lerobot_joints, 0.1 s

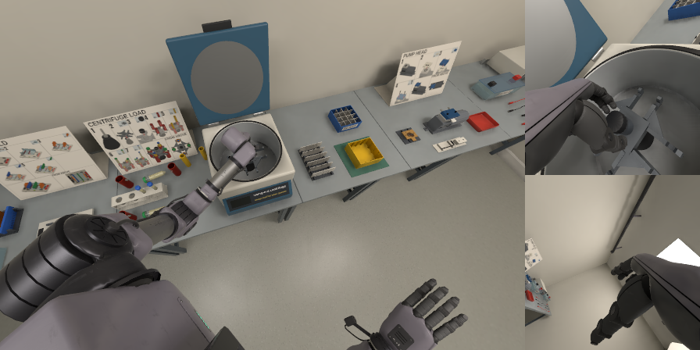R joints -34 17 140 91 20 -114, 413 -301 393, 87 -42 -24, 41 38 83, 96, tips 15 -12 123, 26 105 124, 5 106 125, -16 106 122, -40 102 103. L joints 9 17 92 -3 -75 39, 507 429 188, -6 -5 -100, -79 -61 8, 53, tips 16 -14 124, 24 -81 125, 5 -81 125, -11 -40 66, -27 -38 59. Torso joints 619. Base. Camera 205 42 930, 32 29 -90, 68 -73 0
{"right_j1.pos": -34.4, "right_j2.pos": 17.2, "right_j3.pos": 140.3, "right_j4.pos": 91.3, "right_j5.pos": 19.9, "right_j6.pos": -114.3, "right_grip.pos": 100, "right_thumb_x.pos": 15.0, "right_thumb_y.pos": -12.1, "right_thumb_z.pos": 123.1, "right_index_x.pos": 25.9, "right_index_y.pos": 105.4, "right_index_z.pos": 124.4, "right_middle_x.pos": 5.0, "right_middle_y.pos": 106.4, "right_middle_z.pos": 125.3, "right_ring_x.pos": -16.1, "right_ring_y.pos": 106.2, "right_ring_z.pos": 121.7, "right_little_x.pos": -39.7, "right_little_y.pos": 102.0, "right_little_z.pos": 103.2, "left_j1.pos": 9.1, "left_j2.pos": 16.7, "left_j3.pos": 91.7, "left_j4.pos": -3.3, "left_j5.pos": -75.1, "left_j6.pos": 39.3, "left_grip.pos": 55, "left_thumb_x.pos": 15.5, "left_thumb_y.pos": -13.5, "left_thumb_z.pos": 124.5, "left_index_x.pos": 23.6, "left_index_y.pos": -81.2, "left_index_z.pos": 125.1, "left_middle_x.pos": 5.0, "left_middle_y.pos": -81.1, "left_middle_z.pos": 125.2, "left_ring_x.pos": -11.3, "left_ring_y.pos": -40.0, "left_ring_z.pos": 65.9, "left_little_x.pos": -27.1, "left_little_y.pos": -37.7, "left_little_z.pos": 59.4, "t1.pos": 618.8, "forward.pos": 0.0, "left.pos": 0.0, "turn_left.pos": 0.0}

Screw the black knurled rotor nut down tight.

{"right_j1.pos": -34.4, "right_j2.pos": 17.1, "right_j3.pos": 140.3, "right_j4.pos": 91.3, "right_j5.pos": 19.9, "right_j6.pos": -114.3, "right_grip.pos": 100, "right_thumb_x.pos": 15.0, "right_thumb_y.pos": -12.0, "right_thumb_z.pos": 123.1, "right_index_x.pos": 25.9, "right_index_y.pos": 105.4, "right_index_z.pos": 124.4, "right_middle_x.pos": 5.0, "right_middle_y.pos": 106.3, "right_middle_z.pos": 125.3, "right_ring_x.pos": -16.1, "right_ring_y.pos": 106.2, "right_ring_z.pos": 121.8, "right_little_x.pos": -39.7, "right_little_y.pos": 102.0, "right_little_z.pos": 103.2, "left_j1.pos": 9.2, "left_j2.pos": 16.6, "left_j3.pos": 91.8, "left_j4.pos": -3.2, "left_j5.pos": -75.4, "left_j6.pos": 39.2, "left_grip.pos": 46, "left_thumb_x.pos": 14.5, "left_thumb_y.pos": -14.5, "left_thumb_z.pos": 124.5, "left_index_x.pos": 23.6, "left_index_y.pos": -79.2, "left_index_z.pos": 125.1, "left_middle_x.pos": 5.0, "left_middle_y.pos": -79.1, "left_middle_z.pos": 125.2, "left_ring_x.pos": -11.3, "left_ring_y.pos": -40.0, "left_ring_z.pos": 66.9, "left_little_x.pos": -27.1, "left_little_y.pos": -37.7, "left_little_z.pos": 60.4, "t1.pos": 618.8, "forward.pos": 0.1, "left.pos": -0.2, "turn_left.pos": 0.0}
